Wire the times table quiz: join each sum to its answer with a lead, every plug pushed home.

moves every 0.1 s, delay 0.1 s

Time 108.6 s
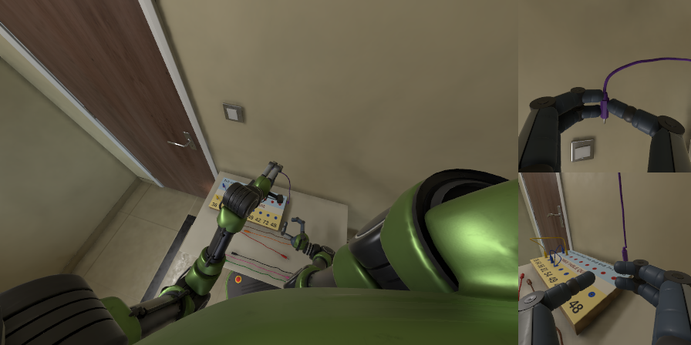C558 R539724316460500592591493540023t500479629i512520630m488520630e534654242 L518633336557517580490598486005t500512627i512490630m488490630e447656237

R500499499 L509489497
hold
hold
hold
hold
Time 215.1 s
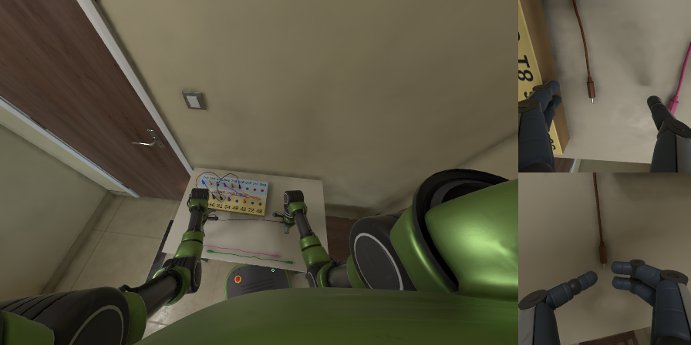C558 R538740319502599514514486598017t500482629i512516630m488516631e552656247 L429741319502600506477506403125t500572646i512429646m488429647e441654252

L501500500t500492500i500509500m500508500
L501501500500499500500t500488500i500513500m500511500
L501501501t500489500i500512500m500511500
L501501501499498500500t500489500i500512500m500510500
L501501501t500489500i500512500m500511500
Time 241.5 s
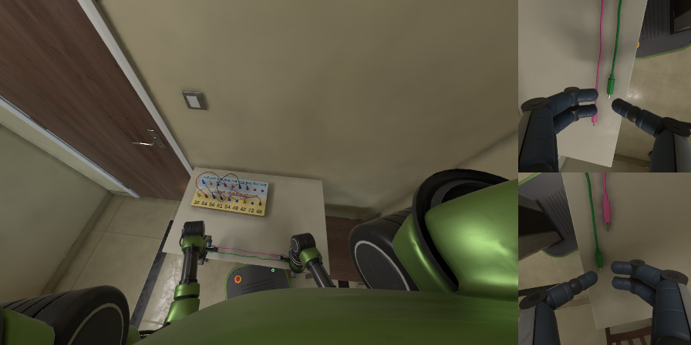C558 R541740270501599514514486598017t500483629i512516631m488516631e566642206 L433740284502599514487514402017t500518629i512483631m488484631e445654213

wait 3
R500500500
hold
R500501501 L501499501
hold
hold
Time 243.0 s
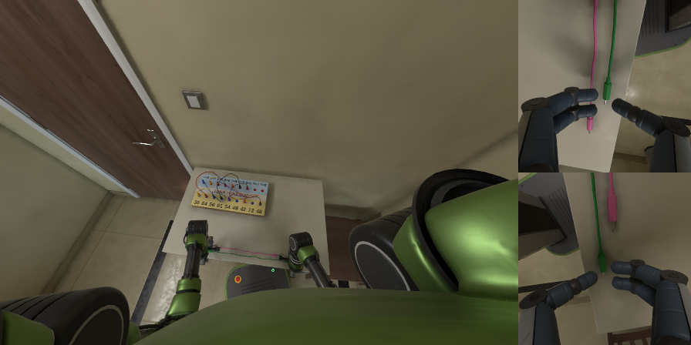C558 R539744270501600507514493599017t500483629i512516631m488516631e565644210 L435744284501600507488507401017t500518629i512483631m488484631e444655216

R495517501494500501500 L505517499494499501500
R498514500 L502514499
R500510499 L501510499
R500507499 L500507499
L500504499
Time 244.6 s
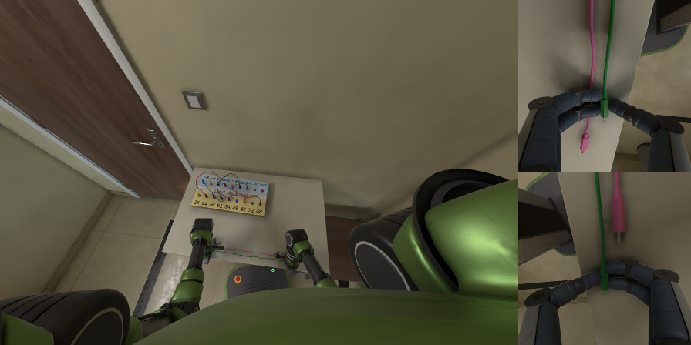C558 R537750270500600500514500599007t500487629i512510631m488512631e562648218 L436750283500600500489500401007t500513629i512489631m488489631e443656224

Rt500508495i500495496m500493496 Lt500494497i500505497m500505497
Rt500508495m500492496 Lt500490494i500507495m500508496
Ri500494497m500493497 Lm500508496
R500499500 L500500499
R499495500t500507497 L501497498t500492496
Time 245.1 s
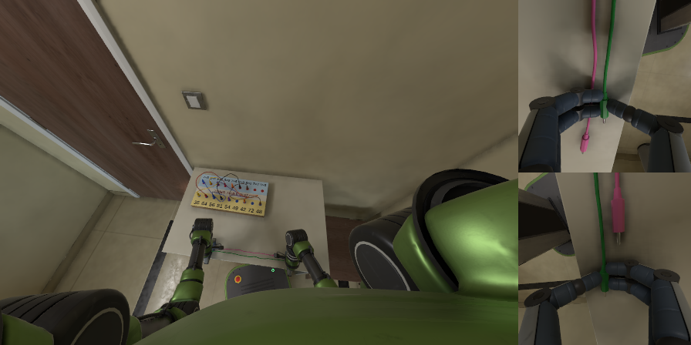C558 R537751270500600500514500599004t500488627i512510630m488511630e562648218 L436750283500600500489500401004t500511628i512490630m488489630e443656224

R498490500 L502491498
R496484500 L504485498
R496484500 L504483499
R497488500
hold
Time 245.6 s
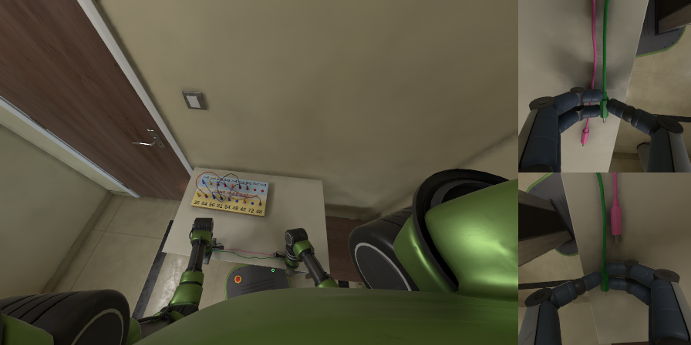C558 R536746270500600500514500599004t500489628i512510630m488511630e564648217 L437746283500600500489500401004t500511628i512490630m488489630e443656221

hold
hold
hold
R498488506504500501500 L501492501506498498500
R495475515508500503500 L502485503512495495500
R490463529513501505500 L503478505517489490500
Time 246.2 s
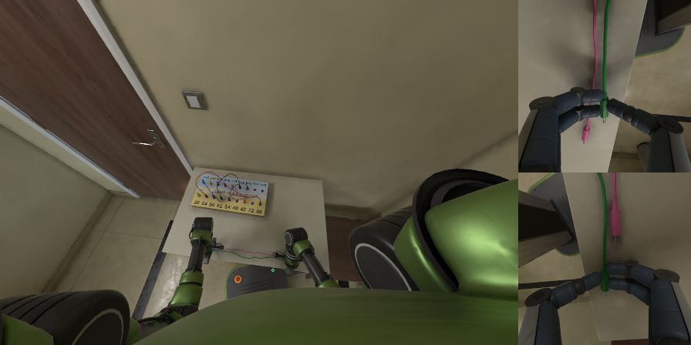C558 R536744271499600502514498599004t500489628i512510630m488511630e565647215 L438744283501600503490503401004t500511628i512490630m488489630e444655218

R486459540515501506500 L505476508520484485500
R483459549516501506500 L506475511522481482500
R481461555516501506500 L507476516523481482500
R481464557514503508500 L504480527523481483500
R482466557512505511500 L501484538522483484500
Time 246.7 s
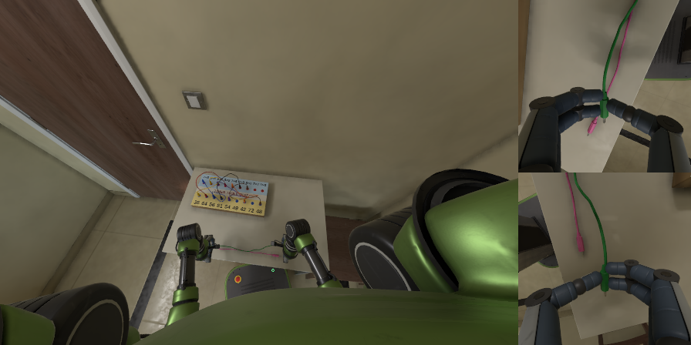C558 R531729287493598520515481597004t500489628i512510630m488511630e564647215 L440736287516594529512527404004t500511628i512490630m488489630e448653208

R483469555510506515500 L499486544521483484500
R484471553509507518500 L499485546522484483500
R484473552509506521500 L502483543522484483500
R484474552509504522500 L504481541523485483500
R485475551509502523500 L508479539523485483500
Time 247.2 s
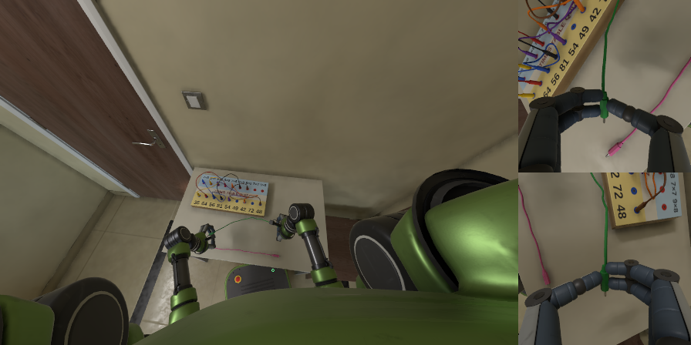C558 R523717309476591535528472592004t500489628i512510630m488511630e557650221 L441729304526576560542547422004t500511628i512490630m488489630e453653209

R485476551509500523500 L511477538523486482500
R486477549509499523500 L515475537522486481500
R486477548509498524500 L518473535522487481500
R486478547508497524500 L523470531521488481500
R486478547508496525500 L527468523520489481500
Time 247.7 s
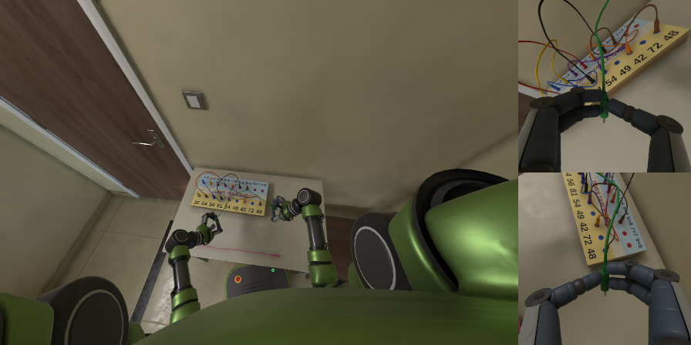C558 R517707330450574545538472588004t500489628i512510630m488511630e551654234 L446719321526547584568553449004t500511628i512490630m488489630e453653209

R486479546508495525500 L532464507518490481500
R487480545508494526500 L535462493516491481500
R487482543507494527500 L533462497514491480500
R488483542506495528500 L529464512514490478500
R488484539504496529500 L525468527512489476500
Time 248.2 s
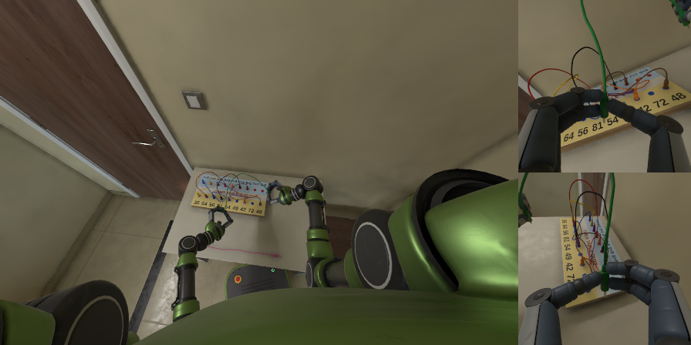C558 R510698348425546547541476588004t500489628i512510630m488511630e551656253 L457704325522519596586542472004t500511628i512490630m488489630e451651200

R489486537503497529500 L522473533510488474500
R491489530501499527500 L518478530506488476500
R494492522500500523500 L513483523503489480500
R497494511500501515500 L508489513501493487500
R499496504 L504494505500496493500
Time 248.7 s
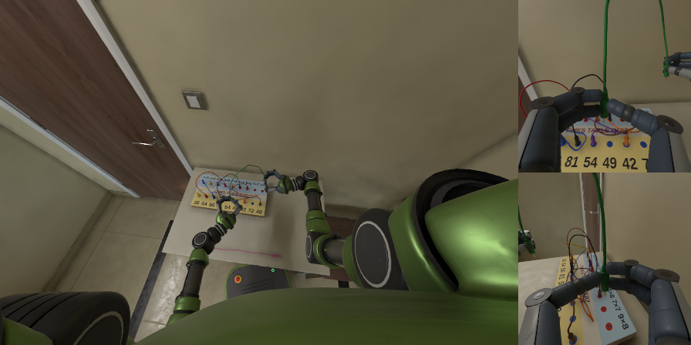C558 R506692362412512545544489589004t500489628i512510630m488511630e553654272 L466693336508502600599514491004t500511628i512490630m488489630e442652203

L502498500
R499499499500500501500
R499500499
hold
hold
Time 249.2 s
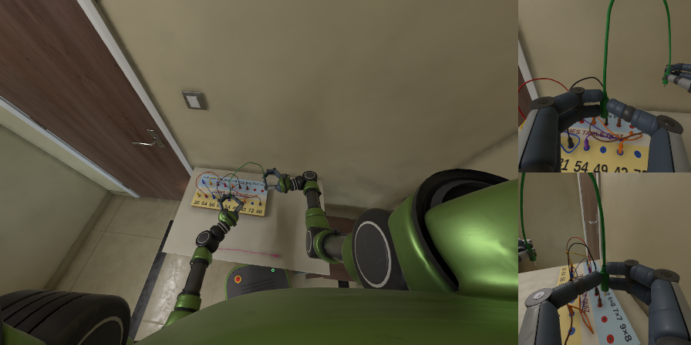C558 R505691364411506546545492589004t500489628i512510630m488511630e553654275 L467692338505502600600508495004t500511628i512490630m488489630e441653205

hold
R500501498 L500500498
R500505498e500506500 L500505498e500506501
R500513499e500513500 L500513499e500514501
R500521499e500522501 L500522499e500522501
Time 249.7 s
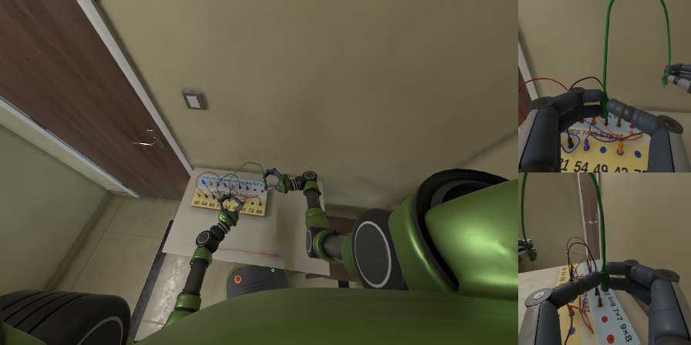C558 R505692364411506546545492589004t500489628i512510630m488511630e553655275 L467692338505502600600508495004t500511628i512490630m488489630e441653205

R500529500e500526502 L500529500e500527502
R500534499e500527503 L500533499e501529503
R500532499e500527503 L500532499e501529503
R500528499e500527501 L500528499e500528501
R500525499e500527500 L500526499e500528500
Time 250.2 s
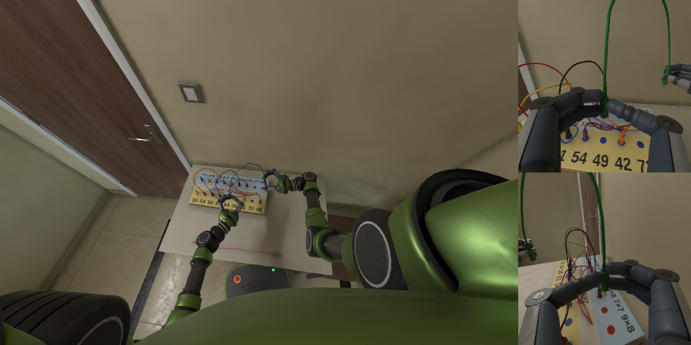C558 R505693364411506546545493589004t500489628i512510630m488511630e553655276 L467694338505502600600508495004t500511628i512490630m488489630e441654206

R500526499e500528500 L500526499e500528500
R500528499e500528501 L500528499e500528501
R500528499e500528501 L500528499e500528501
R500527499e500528501 L500528499e500528501
R500526499e500528500 L500526499e500528500
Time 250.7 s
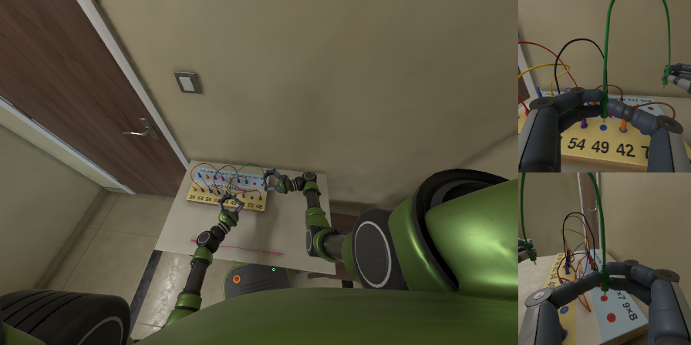C558 R505693364411506546545493589004t500489628i512510630m488511630e553654276 L467694338505502600600508495004t500511628i512490630m488489630e441653206

R500526499e500528500 L500526499e500528500
R500525499e500528500 L500525499e500528500
R500522499e500528498 L500522499e500527498
R500515499e500523497 L500516499e500522498
hold
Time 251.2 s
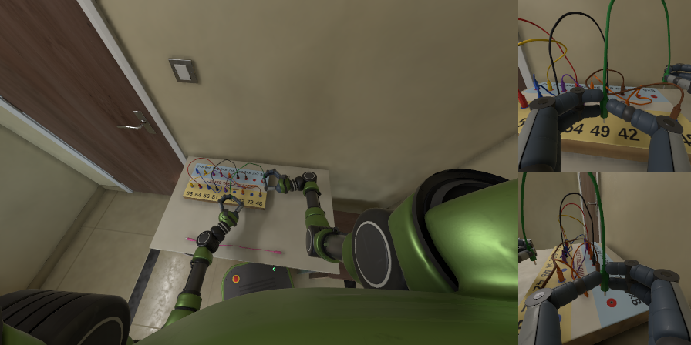C558 R505693364411506546545493589004t500489628i512510630m488511630e553654275 L467693338505502600600508495004t500511628i512490630m488489630e441653206

hold
hold
hold
R486502506 L500502514
R472504512 L501503529
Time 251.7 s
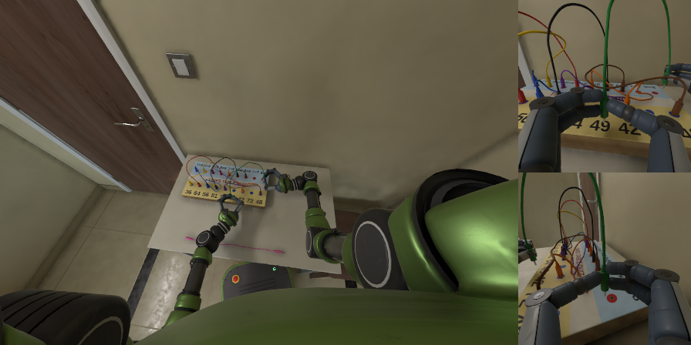C558 R505691364411506546545492589004t500489628i512510630m488511630e553654275 L467692338505502600600508495004t500511628i512490630m488489630e441653205

R463507515 L502506538
R465509514 L502508536
R474509509 L502508526
R484506505 L501506515
L501503506
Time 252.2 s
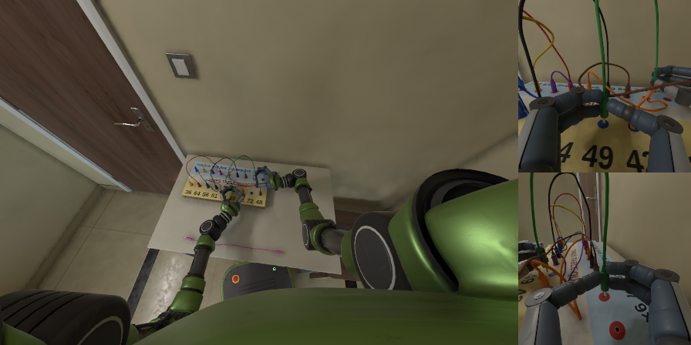C558 R493694369411506546545493589004t500489628i512510630m488511630e551652281 L468695350505501600600508495004t500511628i512490630m488489630e442655216

hold
hold
hold
hold
hold
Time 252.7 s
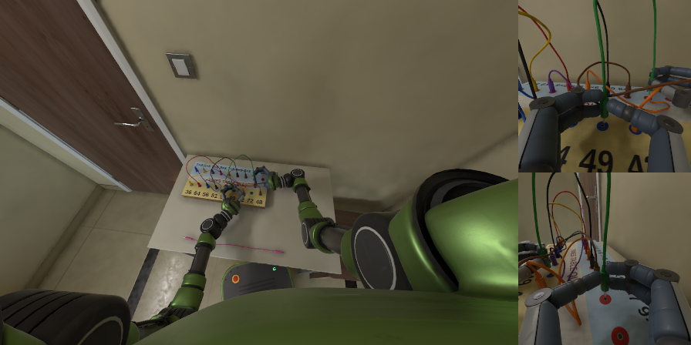C558 R492695369411506546545493589004t500489628i512510630m488511630e550652282 L468695352505502600600508495004t500511628i512490630m488489630e442656219

hold
hold
hold
hold
hold
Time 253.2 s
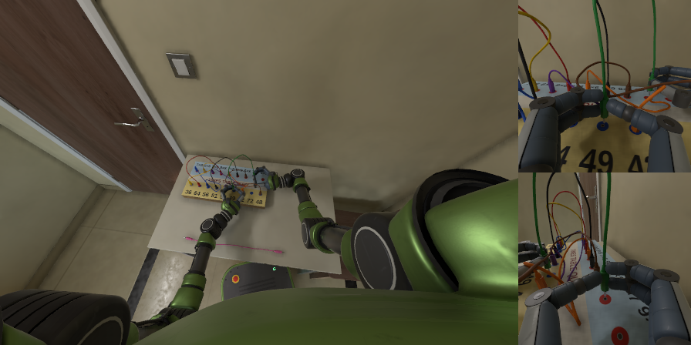C558 R492695369411506546545493589004t500489628i512510630m488511630e550652282 L468695352505502600600508495004t500511628i512490630m488489630e442656219

hold
R500501500 L499501500
R499503500 L498503500
R499505500 L498505500
R499507499 L499506500
R501507499499500498500 L500507499
R502506498498500496500 L500506499
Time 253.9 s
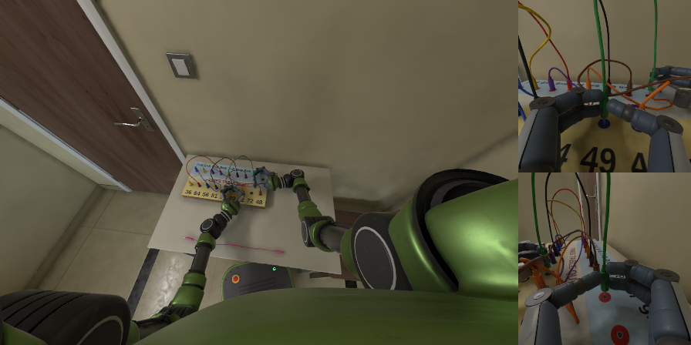C558 R492697370411506546545493589004t500489628i512510630m488511630e550651284 L467697352505502600600508495004t500511628i512490630m488489630e442656220

R502506498497500494500 L500506498499500500500
R502507498497500493500 L500507498498500500500
hold
L500505499
hold
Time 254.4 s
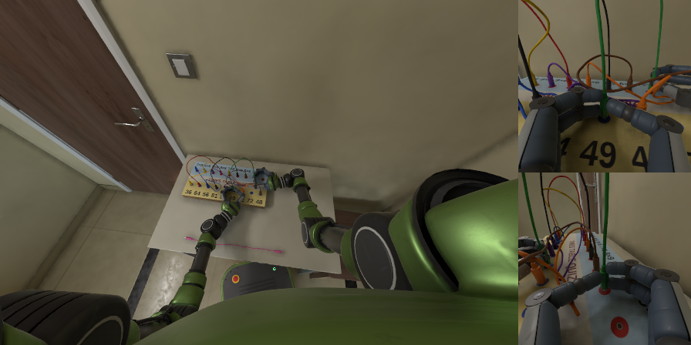C558 R493699370412513545545492589004t500489628i512510630m488510630e550652283 L467699352505503600600508495004t500511628i512490630m488489631e442656221

hold
hold
hold
R500505498501499499500t500512493i500490495m500490495 L500505499500500502500t500488492i500510494m500511493
R500508498502499498500t500515490i500488493m500488493 L501508499500500503500t500485490i500513493m500514492
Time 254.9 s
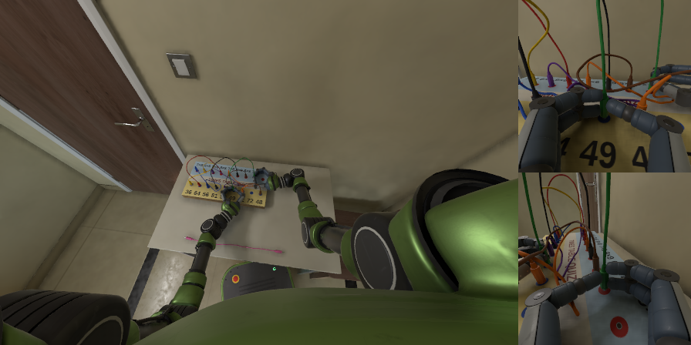C558 R493699370412514545545492589004t500489628i512510630m488510630e550652283 L467699352505503600600508495004t500511628i512490630m488489631e442656221

R500510498503499498500i500487493 L501510499500500504500t500485490
R500512498m500487492 L500512499i500513492
R500514498501500499500 L500514499499500502500
R500514498 L500513500
R500512499500500499500
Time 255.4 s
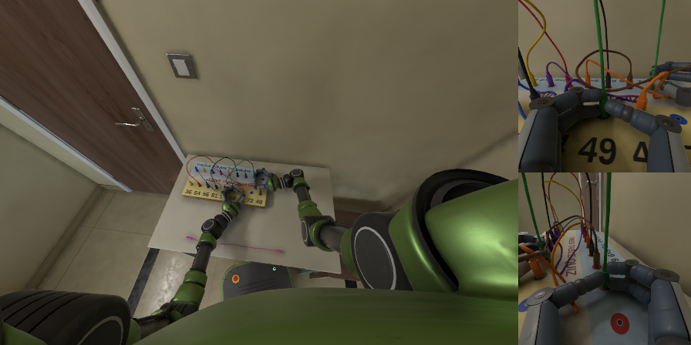C558 R492701370412513545544488589002t500491626i512510630m488510630e550651285 L468701353505502600599512495003t500509627i512489630m488489631e442656223

hold
hold
hold
hold
hold
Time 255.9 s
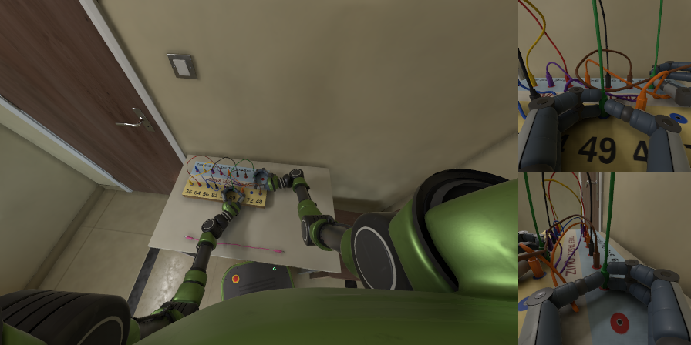C557 R492701371412513545544487589002t500491626i512511630m488510630e550651287 L468701354505502600599512494002t500508626i512488631m488489631e442656225

R500506499i500486492 L499506499
R500501499t500509495i500490494m500490494 L499501499t500491495i500511494m500511494
R500500499t500501500i500497498m500498498 L499500499499500500500t500500499i500504497m500503497
R501500498t500494503i500503500m500504500 L500500498t500507503i500497500m500497500
R505499496t500493504i500504500m500505500 L500500493t500507503i500496500m500496500
R512497493t500493503i500504500m500505500 L500498486t500507503m500496500
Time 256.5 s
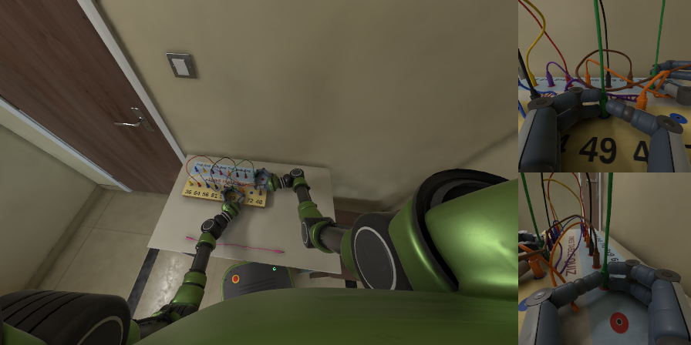C558 R493701370412515545544488589005t500489627i512512631m488511630e550652283 L467701352505503600599512494006t500511627i512488631m488488631e442656221

R525493486501502501500t500495502i500503500m500503500 L499492473t500503502i500498500m500498500
R538489479501504501500i500501500m500501500 L498487460t500501500i500499500
R546486474500506500500 L498484447i500501500
R546486472500506500500t500500499 L498485443i500501500
R534489479500505500500 L498489455
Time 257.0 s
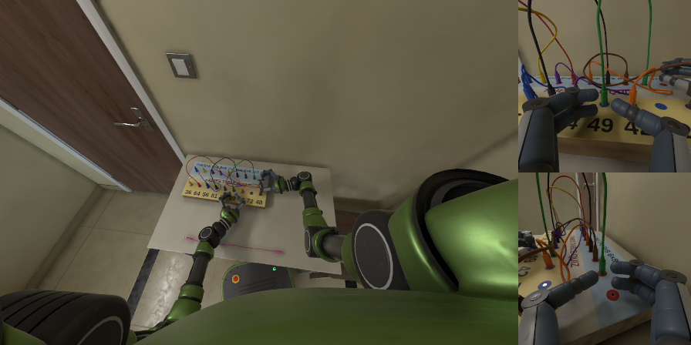C558 R505698363414514549547488587016t500482630i512516631m488515630e553655269 L467697338505504600599512494015t500517630i512485631m488485631e441653204

R519494488t500501500
Rt500501500
L499500499
hold
hold
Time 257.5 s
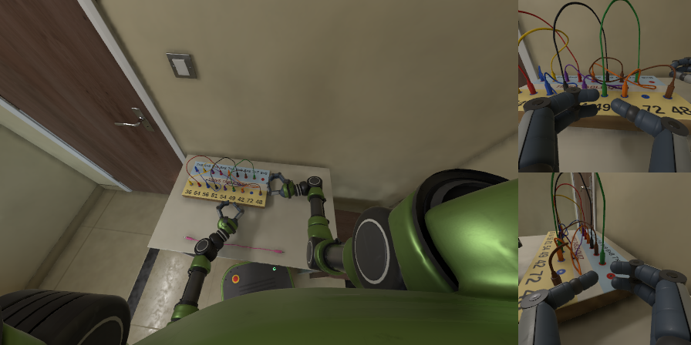C558 R512696359416514552550488586015t500484629i512516631m488515630e553655266 L466695330505503600599512494015t500517629i512485631m488485631e441651199

hold
hold
R500499498 L500500498
L500500498
hold
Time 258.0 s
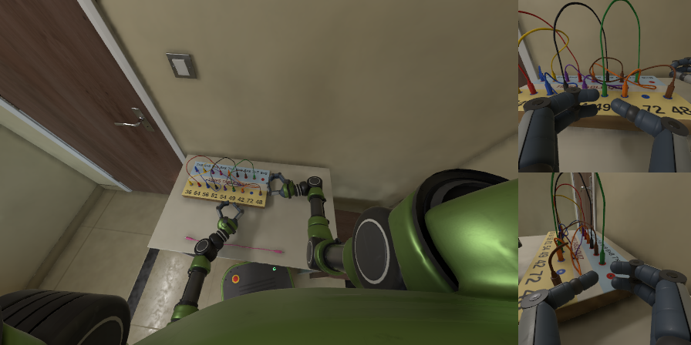C558 R512696359416514552550488586015t500484629i512516631m488515630e553655266 L466695330505503600599512494015t500517629i512485631m488485631e441651199

hold
hold
R519495489500505500500 L500497489
R538491479500510500500 L499495478
R554488470500514500500 L499493469
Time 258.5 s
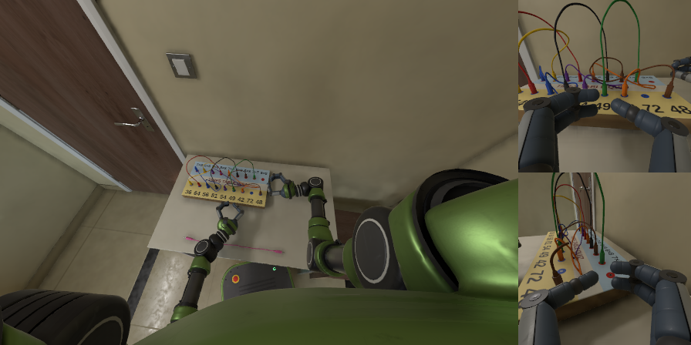C558 R516695357418514555554488583015t500484629i512516631m488515630e553656261 L466695327505503600599512494015t500517629i512485631m488485631e440650196

R556487468501515500500 L499492467
R541490476501511500500 L499494476
hold
R508498496500503500500
hold
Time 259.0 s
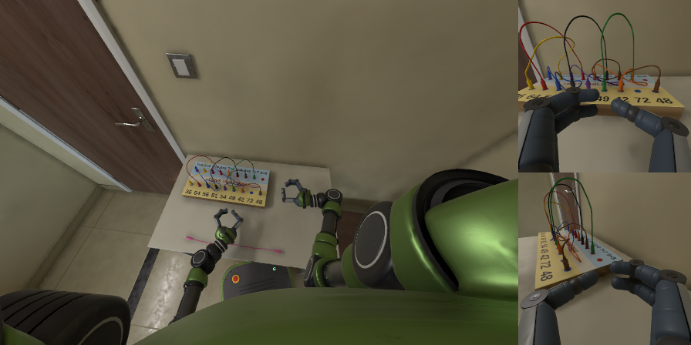C558 R531691349426514566565487575015t500484629i512516631m488515630e549656252 L466693319505503600599512494015t500517629i512485631m488485631e440647190

hold
hold
hold
L500499499
R500496500e501497501 L500496500e500496500
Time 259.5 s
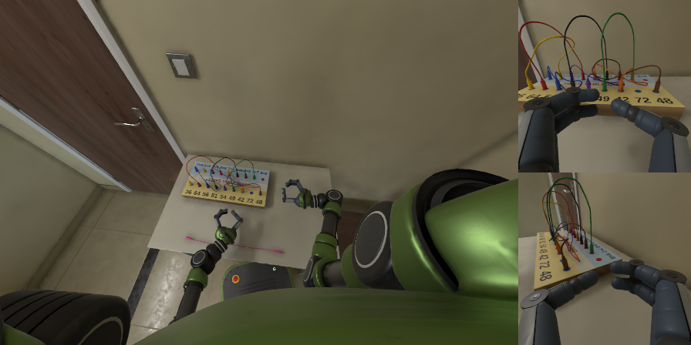C558 R531691349427514566565488575015t500484629i512516631m488515630e549656250 L466693319505503600599512494015t500517629i512485631m488485631e440647189

R500490500e501490501 L500490500e500490500
R500482500e500482501 L500482500e500482500
R500474499e500476500 L500474499e500476499
R500467499e500473499 L500467499e500472497
R500467499e500472499 L500467499e500471498
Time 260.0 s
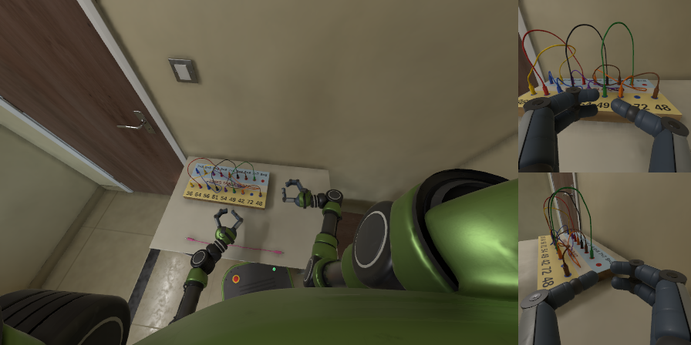C558 R531691349426514566565488575015t500484629i512516631m488515630e549657250 L466692319505503600599512494015t500517629i512485631m488485631e440648189

R500467499e500472500 L500467499e500471498
R499470500e500472500 L500470499e500472499
R499472500e500472501 L500473499e500472500
R499472500e500472501 L500472500e501472500
R500472499e500472501 L500473500e501472501
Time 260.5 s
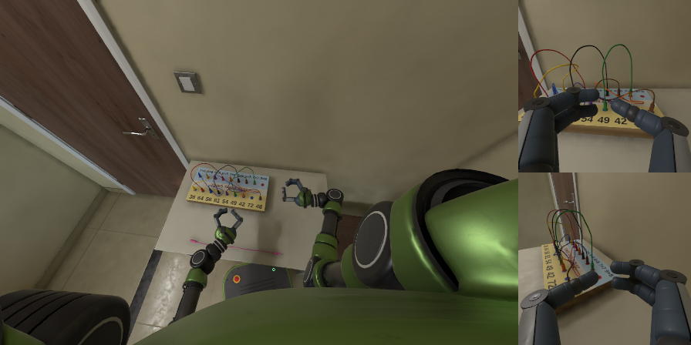C558 R531689349427514566565488575015t500484629i512516631m488515630e549657250 L466691319505503600599512494015t500517629i512485631m488485631e439647188

R500471499e500472501 L500471500e501472500
R500472499e500472501 L500472499e500472500
R500472499e500472501 L500472499e500472500
R500473499e500472501 L500472499e500472500
R500475499e501472502 L500475499e501473501
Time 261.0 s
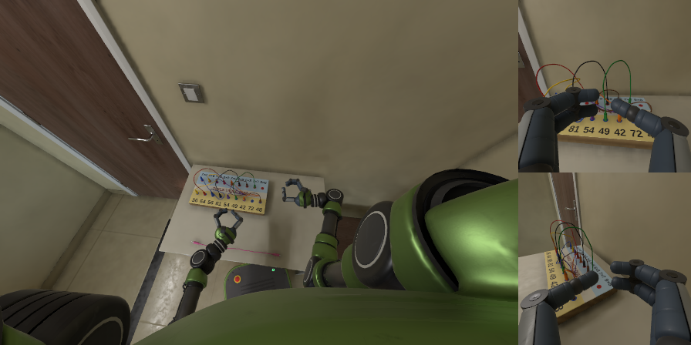C558 R531689349426514566565488575015t500484629i512516631m488515630e549657250 L466691319505503600599512494015t500517629i512485631m488485631e439647189

R500481499e501474503 L500481500e501476503
L500489500
R500495500
R500498500
hold
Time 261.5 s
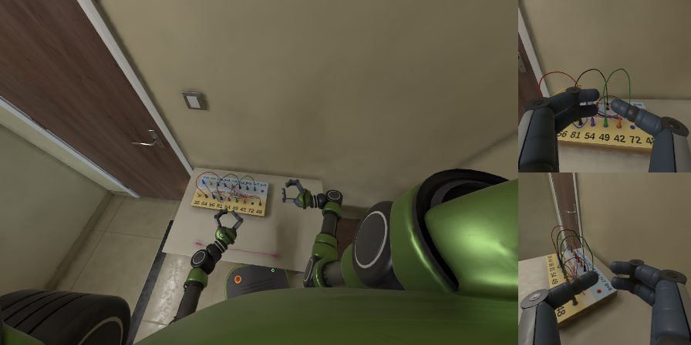C558 R531692349426514566565488575015t500484629i512516631m488515630e549656250 L466693319505503600599512494015t500517629i512485631m488485631e440647190

hold
hold
R492500496497499498500t500499500i500501500m500501500 L497497497498502502500t500501500i500498500m500499500
R484503492493497496500 L494496496496505505500
R474508483489494493500 L489497495492509510500i500499500
R467513475487491491500 L484502497489512513500
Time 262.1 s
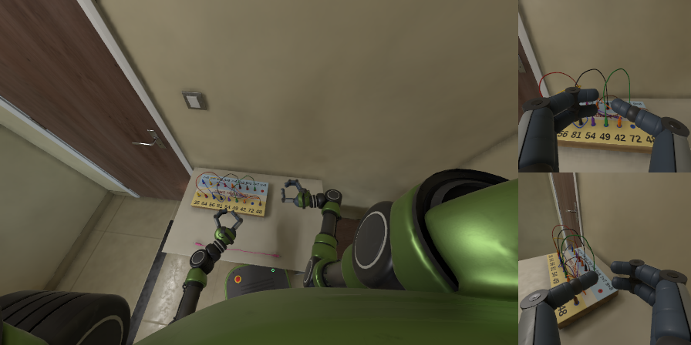C558 R529692348426517565564489576016t500483629i512516631m488516631e549656249 L465692319507505600599514492016t500517629i512484631m488484631e441646188

R464518469485490489500 L476512510488513515500
R465521466484490488500 L468521524487512515500
R467523465484490487500 L462526532487512515500
R469524463485491486500 L459526528487512515500
R472525461486491485500 L461521508486514517500
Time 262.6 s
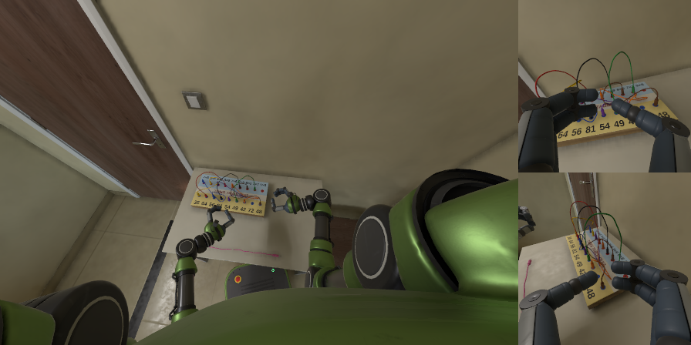C558 R514700336423543548552498585016t500483629i512516631m488516631e548655241 L455699325522524595590531471017t500517630i512484631m488484631e453652203

R476524459486491484500 L465515485485515518500
R481524456487491484500 L471511467483517520500
R485523455488491483500 L475510459483517520500
R488524454489491482500 L479512457483517520500
R491523455490491481500 L481514458483517520500
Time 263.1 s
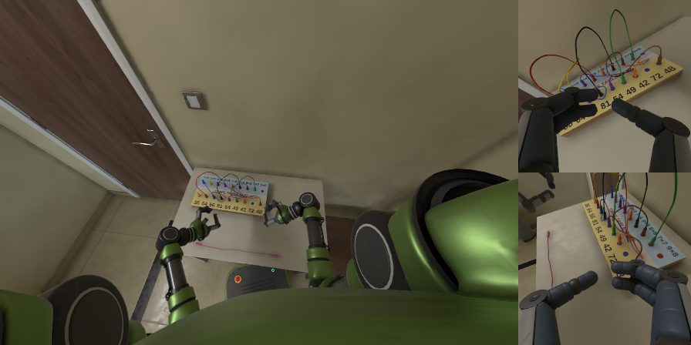C558 R506710320430564531542503590016t500483629i512516631m488516631e550654235 L443705319532547582574543448017t500517630i512484631m488484631e455653210

R496523454491492480500 L482516460483518521500
R500523454492492479500 L481518463483518521500
R505522454493492478500 L477522469483518521500
R509521456495492478500 L475526475483518520500
R513520457496492477500 L473529480483518520500
